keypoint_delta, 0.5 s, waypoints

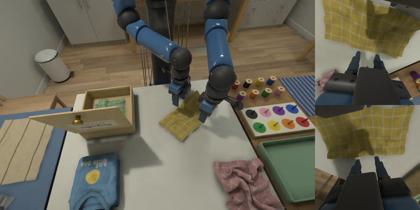R 80 547 419, 4 100 -5, -64 -1 -77, 43. L 186 548 332, -1 100 1, 64 0 77, 42. Base. Camera 609, -3 81 58, 100 4 0

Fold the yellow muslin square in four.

R510526499503499498494500506 L492525500496500502487499510 B500500500
